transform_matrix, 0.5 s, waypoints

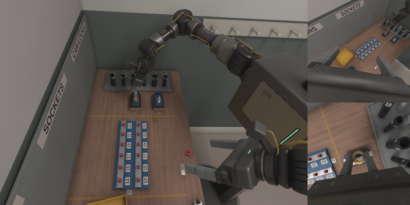R 457 -577 126, 31 -14 -94, -41 -91 0, 36. L 472 62 515, 47 -63 -63, -88 -39 -26, 110. Base. Camera 689 191 935, -29 -58 -76, -93 36 7
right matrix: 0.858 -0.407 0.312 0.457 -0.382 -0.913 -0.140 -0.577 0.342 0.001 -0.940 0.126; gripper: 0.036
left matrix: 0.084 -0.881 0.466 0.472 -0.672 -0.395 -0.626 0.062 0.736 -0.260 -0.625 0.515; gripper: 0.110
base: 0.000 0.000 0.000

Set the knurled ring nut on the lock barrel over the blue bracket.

right matrix: 0.924 -0.168 0.343 0.311 -0.157 -0.986 -0.060 -0.498 0.348 0.001 -0.937 0.109; gripper: 0.026
left matrix: 0.084 -0.881 0.466 0.472 -0.672 -0.395 -0.626 0.062 0.736 -0.261 -0.625 0.515
